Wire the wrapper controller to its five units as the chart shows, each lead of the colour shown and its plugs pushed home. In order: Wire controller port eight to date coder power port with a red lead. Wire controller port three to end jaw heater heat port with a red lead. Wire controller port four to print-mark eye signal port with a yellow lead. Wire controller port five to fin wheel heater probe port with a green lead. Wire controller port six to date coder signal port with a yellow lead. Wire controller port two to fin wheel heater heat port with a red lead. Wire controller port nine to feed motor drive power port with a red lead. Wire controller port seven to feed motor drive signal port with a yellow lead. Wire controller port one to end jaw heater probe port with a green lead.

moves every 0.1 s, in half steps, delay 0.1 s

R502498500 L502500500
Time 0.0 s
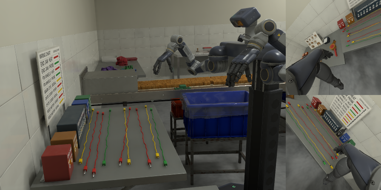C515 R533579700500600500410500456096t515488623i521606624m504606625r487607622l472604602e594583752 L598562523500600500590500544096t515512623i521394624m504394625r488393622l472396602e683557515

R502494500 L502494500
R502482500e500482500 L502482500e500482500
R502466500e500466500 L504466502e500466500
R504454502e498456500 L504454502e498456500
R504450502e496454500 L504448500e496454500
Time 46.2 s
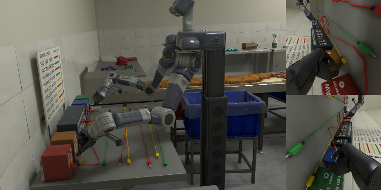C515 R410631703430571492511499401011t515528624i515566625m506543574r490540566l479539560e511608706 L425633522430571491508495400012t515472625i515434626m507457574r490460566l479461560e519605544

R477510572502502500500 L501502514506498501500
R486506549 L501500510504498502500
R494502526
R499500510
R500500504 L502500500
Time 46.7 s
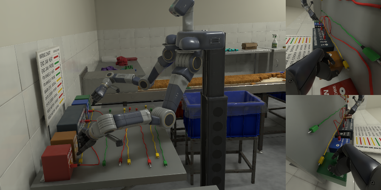C515 R405634717430571493510500401011t515528624i515566625m506543574r490540566l479539560e503599714 L424634525429570493509499400012t515472625i515434626m507457574r490460566l479461560e520607546

hold
R502498498
hold
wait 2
R502498498
R502498496 L504498498
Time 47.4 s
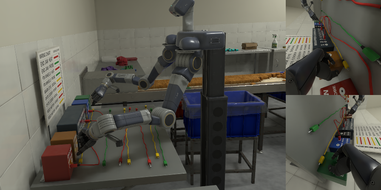C515 R405634718430571493510500400011t515528624i515566625m506543574r490540566l479539560e503598714 L424634525429570493509499400012t515472625i515434626m507457574r490460566l479461560e520607546

hold
hold
hold
R496516498t500495500i500504500 L492514497502498500500t500505500i500496500
R490532497 L484530497
R490534497 L486534497502500498500
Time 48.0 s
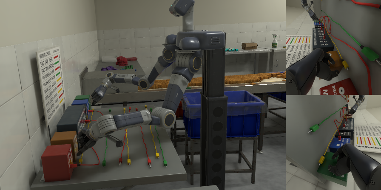C515 R405635717430571493510500400012t515527624i515567625m506543574r490540566l479539560e502598713 L424635524429570493510500401013t515473625i515433626m507456574r490460566l479461560e520606545

R494530499500500502500 L492530497
R498528500 L498526500
R504522500 L504522502
R518512502 L518514502i499499500
R534506501 L534504503
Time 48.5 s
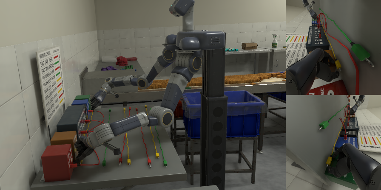C515 R403644717429570493510500400018t515524624i515570625m506543574r490540566l479539560e500597713 L422644524430571493510501400018t515477625i516431626m507456575r490460566l479461560e518605545

R544504502 L542500504
R548504504i500501500 L542500506e534520507
R544504504 L540500504
R538500503 L536496503
R524480502500504498500 L520474504500496500500
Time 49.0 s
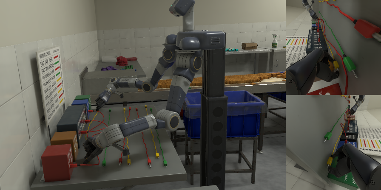C515 R412644718429570493510500400018t514524624i515571625m506543574r490540566l479539560e509605711 L432645525430571493510500401019t515477625i515430626m507456575r490460566l479461560e526611548

R510458501500508498500t501500501e516508501 L506452503500490500500
R506456499500520500500i500499500 L504456504500480500500
R510470495500532500500 L508470505500468500500
R512478495500538500500t500500499 L511480507500464500500
R512482495500538500500t500500499 L511484507500462500500
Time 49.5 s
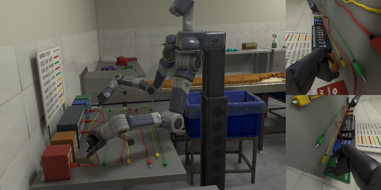C515 R416636718429571504495500400018t515523625i515570625m506543574r490540566l479539560e517610708 L435636526432571482526500403019t515477625i515430626m507456575r490460566l479461560e531615553

R513486493498538502500 L512486505500462502500
R512488495500538502500 L509488507500464502500
R510490495500536500500 L509490507500462500500
R507490495500536500500 L507492507500462500500
R507492495500538500500 L506492505500462500500
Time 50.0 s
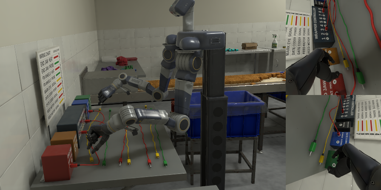C515 R419633718435571529459500409018t515523624i515570625m506543574r490540566l479539560e526617698 L438633526443571459558500419019t515477625i515430626m507456575r490460566l479461560e540620563

R505494494500538500500 L503494506500462500500
R503496494500538500500 L501498506500462500500
R501498494500538500500 L498500504500464500500
R498500496500538500500 L496500504498464500500
R496502496502538500500 L496502504498462500500
